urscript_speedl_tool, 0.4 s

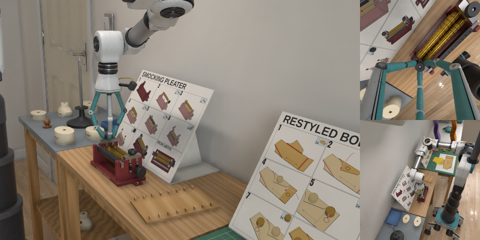R -218 407 1205, -1 100 0, -71 -1 -71, 19, tips 0 -16 198, 14 8 199, -14 8 199. Camera 500, 1 28 96, 100 -3 0

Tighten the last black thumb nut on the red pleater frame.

speedl(in_tool([0.004, -0.001, -0.054, 0.43, -0.15, -0.16]), a=5)
rq_move(219)
set_thumb([0.000, -0.032, 0.009])
set_index([0.040, 0.017, 0.015])
set_middle([-0.033, 0.026, 0.014])
